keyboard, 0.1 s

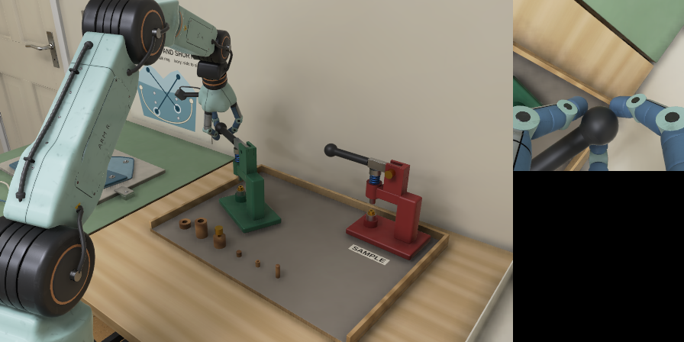R -104 478 1186, 2 95 32, 57 -27 78, 24, tips 0 -20 147, 17 10 146, -18 10 146. Base. Camera 653, -1 45 89, 100 3 0

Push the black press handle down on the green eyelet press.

> f1 x2
